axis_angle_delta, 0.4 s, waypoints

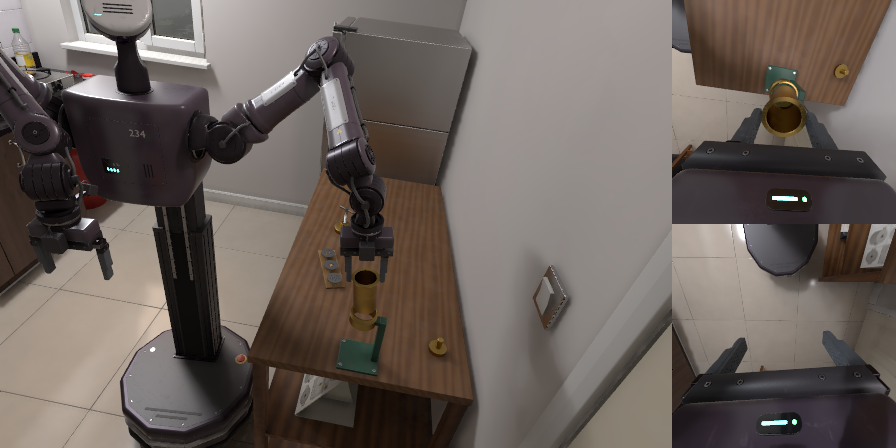R 375 -12 279, 0 0 -100, 0 100 0, 110. L 299 588 284, 0 12 -99, 0 99 12, 63. Base. Camera 980 494 872, -83 2 -56, -5 99 10

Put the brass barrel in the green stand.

right position: 0.0 0.0 0.0
left position: 0.1 0.3 -1.2; rotation: 0.41 0.91 0.01 0.5; gripper: 5.3
base: 0.0 0.0 0.0
